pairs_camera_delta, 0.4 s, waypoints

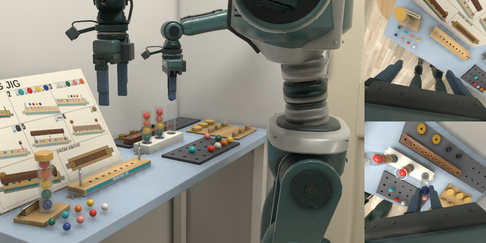R -34 -88 1575, 0 97 23, -19 -22 95, 20. L -150 -58 1043, 0 97 23, 20 -22 95, 110. Base. Camera 431, 0 -97 -23

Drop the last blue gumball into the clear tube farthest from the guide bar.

R: position x=+0 y=+2 z=+0 grip=-3 | L: position x=+0 y=+0 z=+0 | base forward=+0 left=+0 turn_left=+0.0
